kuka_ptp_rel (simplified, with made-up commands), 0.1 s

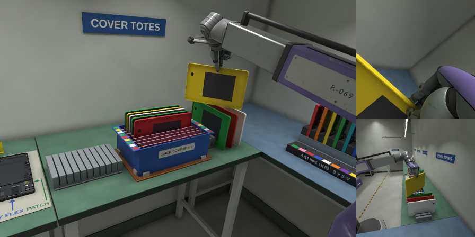R joints 0 101 190 -47 -76 55, 792 -138 356, 4 -29 -95, 55 -79 27, 0, tips 15 41 121, 24 53 121, 7 53 123, -8 29 64, -17 31 57. Torso joints 691. Base. Camera 51 597 539, 74 -55 -38, -57 -82 9

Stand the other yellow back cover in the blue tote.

PTP_REL {A1 -1.53, A2 0.15, A3 -13.9, A4 2.16, A5 2.86, A6 -3.47}
